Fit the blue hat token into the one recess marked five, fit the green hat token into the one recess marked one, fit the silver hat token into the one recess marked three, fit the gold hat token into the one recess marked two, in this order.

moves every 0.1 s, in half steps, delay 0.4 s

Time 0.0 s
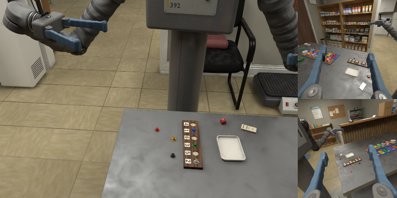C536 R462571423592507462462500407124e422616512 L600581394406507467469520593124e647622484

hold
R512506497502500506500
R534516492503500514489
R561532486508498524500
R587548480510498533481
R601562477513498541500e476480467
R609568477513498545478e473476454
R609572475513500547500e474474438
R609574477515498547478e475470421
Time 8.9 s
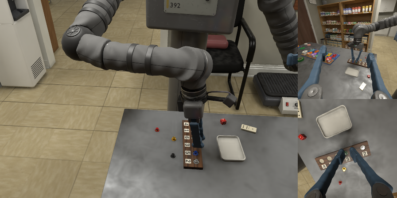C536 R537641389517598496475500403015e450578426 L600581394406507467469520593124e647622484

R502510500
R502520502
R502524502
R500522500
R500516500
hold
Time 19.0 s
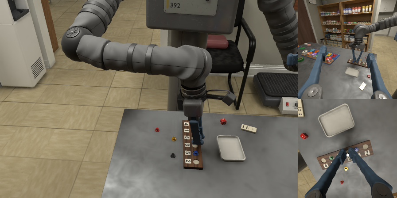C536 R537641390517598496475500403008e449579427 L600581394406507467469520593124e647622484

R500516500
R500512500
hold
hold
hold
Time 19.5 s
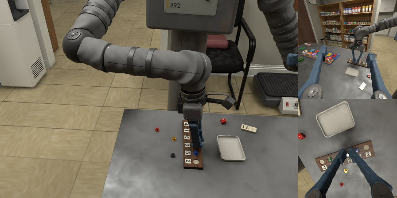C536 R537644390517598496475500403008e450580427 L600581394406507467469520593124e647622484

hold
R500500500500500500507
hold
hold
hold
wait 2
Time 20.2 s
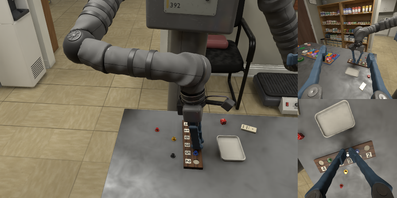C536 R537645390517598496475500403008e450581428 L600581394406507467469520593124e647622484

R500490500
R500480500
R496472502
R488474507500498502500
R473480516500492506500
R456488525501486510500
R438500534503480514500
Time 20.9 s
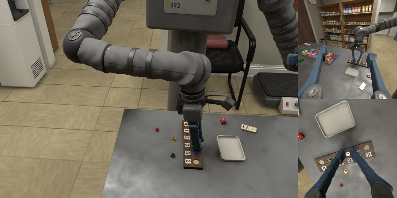C536 R537644390517598496475500403015e450580427 L600581394406507467469520593124e647622484

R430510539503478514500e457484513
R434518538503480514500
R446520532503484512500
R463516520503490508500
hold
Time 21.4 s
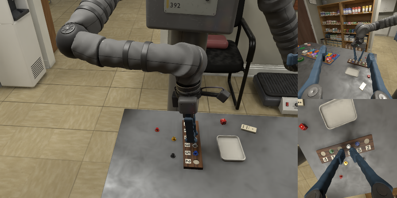C536 R531641394513599497481499402015e445576427 L600581394406507467469520593124e647622484

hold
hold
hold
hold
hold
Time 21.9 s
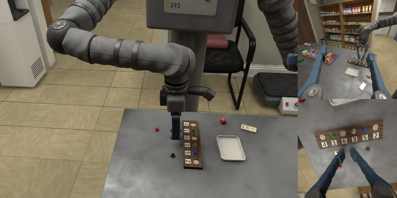C536 R521644400506600499491500400015e439574430 L600581394406507467469520593124e647622484

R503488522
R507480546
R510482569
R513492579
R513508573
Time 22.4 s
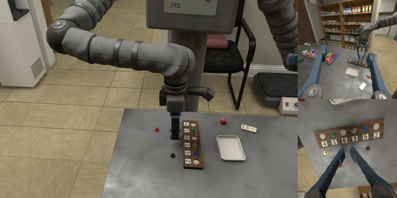C536 R521644400506600499491500400015e439574430 L600581394406507467469520593124e647622484

R510518561
R505518540
hold
hold
hold
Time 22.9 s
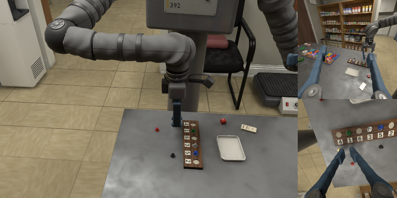C536 R523642413506600499491499400015e437574431 L600581394406507467469520593124e647622484

hold
R500498504500498502500
R503498510
R503498514
R503502512500500500500
R501502508
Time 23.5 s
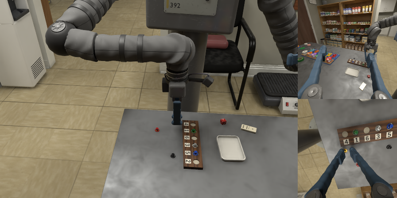C536 R523644417506600499491500400015e437576432 L600581394406507467469520593124e647622484

hold
R500500502
hold
hold
R500510500
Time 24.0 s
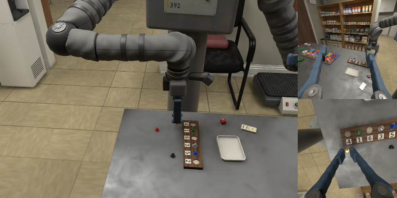C536 R524644419505600499492500400015e438576431 L600581394406507467469520593124e647622484

R500520500e502518506
R500524500
R500522500
R500516500
R500510500
R500506500
hold
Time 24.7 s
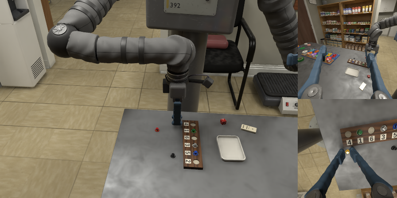C536 R524647419505600500492500400015e438578432 L600581394406507467469520593124e647622484

hold
R500502500500500500493
hold
hold
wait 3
R500498500
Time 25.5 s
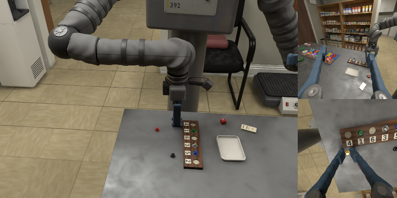C536 R524648419505600500492500400015e438580433 L600581394406507467469520593124e647622484

R500490500500500500497
R500480498
R502464494
R505452484500502500500
R511452459500504500500
R518462433500508500500
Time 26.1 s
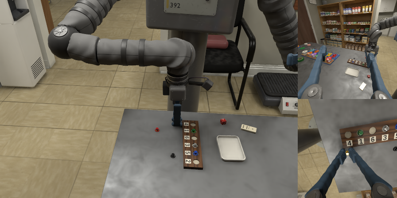C536 R524648419505600500492500400008e438580433 L600581394406507467469520593124e647622484

R522474406502510500500
R527482392502512500500e546486473
R529490384500514500500
R528498382498514500500
R528506382498514500500
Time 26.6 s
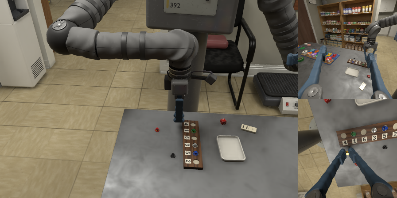C536 R525640414505600499490500400007e440574429 L600581394406507467469520593124e647622484

R527514384498514500500
R525518396498512500500
R519518417498510500500
R513512447
hold
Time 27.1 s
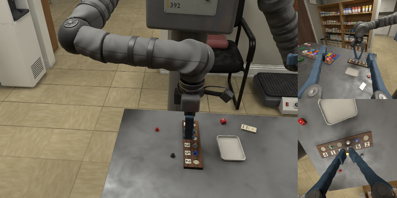C536 R530638391505600500481501402007e450571424 L600581394406507467469520593124e647622484

R503502490
hold
hold
R500502500498500498500
hold
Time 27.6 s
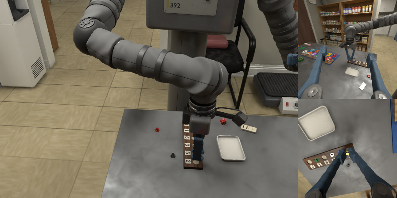C536 R534641376505600500475501403007e461571421 L600581394406507467469520593124e647622484

hold
R500500500500500500500
R500504500
R500514498
R500522498
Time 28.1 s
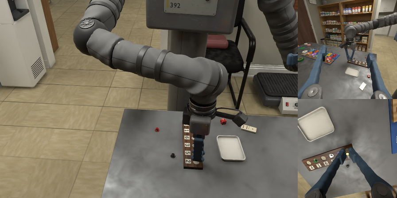C536 R534641375505600499475500403007e460571421 L600581394406507467469520593124e647622484

R500522500
R500518500
R500512500
R500508500
hold
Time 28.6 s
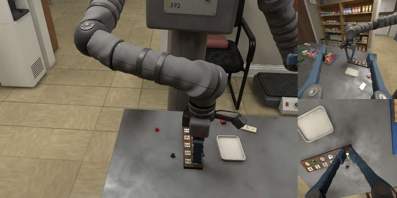C536 R534644375505600499475500403007e461572421 L600581394406507467469520593124e647622484

hold
hold
R500502500500500500507
hold
hold
R500500500
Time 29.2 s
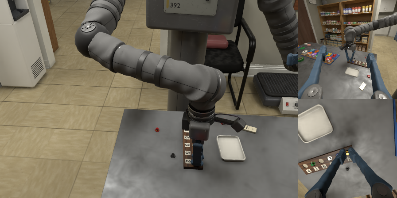C536 R534646375505600499475500403007e461573421 L600581394406507467469520593124e647622484

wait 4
R500490500
R500480500e496496500
R500466500497500492500
R500456502495500484532
R497444508490500471500
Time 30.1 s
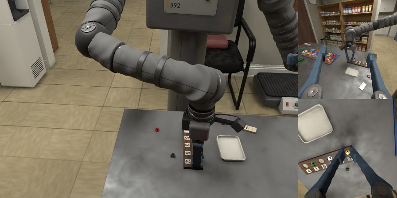C536 R534646375505600499475500403015e461573421 L600581394406507467469520593124e647622484

R491432517488500463540
R484426527487500457540
R476426536485500455540
R471432544485500453540
R465438552485500453540
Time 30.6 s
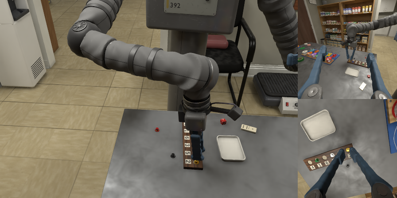C536 R534638376515599495475499403015e456573423 L600581394406507467469520593124e647622484

R462444557487500453540e397564609
R460450559487500453527
R460458559487500455500
R461464555487500459500
R469472544490500467500
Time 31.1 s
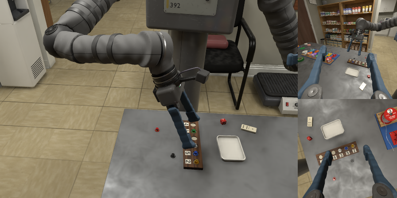C536 R529624384545588485474497403104e433581436 L600581394406507467469520593124e647622484

R478480531492500474500
R487488519
hold
hold
hold
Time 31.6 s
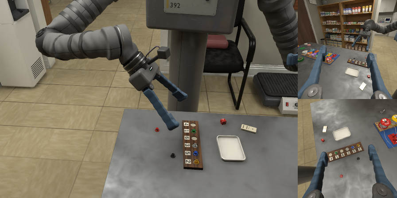C536 R521615394567571477473495404124e417592459 L600581394406507467469520593124e647622484

hold
hold
hold
hold
hold
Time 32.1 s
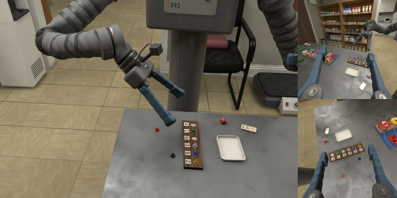C536 R520614396570567477472495404124e414593465 L600581394406507467469520593124e647622484

hold
hold
hold
hold
hold
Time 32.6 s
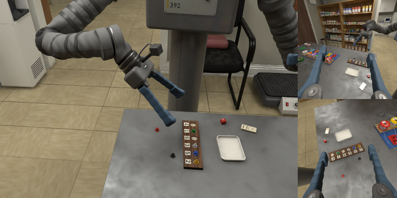C536 R520614396570567477472495404124e414593464 L600581394406507467469520593124e647622484

done
